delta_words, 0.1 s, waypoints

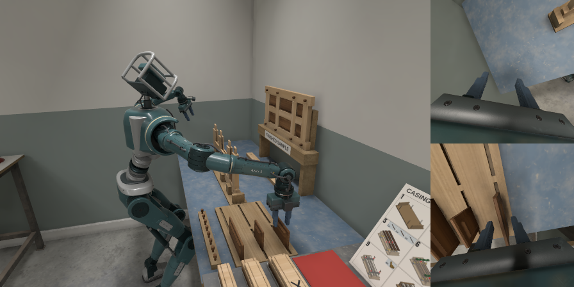R 232 597 780, -1 100 -1, 98 1 21, 38. L -196 401 1771, 30 91 28, -41 39 -82, 59. Base. Camera 692, -1 33 94, 100 3 0

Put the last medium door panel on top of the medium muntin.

R down 25 tipaway 1 tipright 1 close 11 L right 0 tipaway 0 B500500500
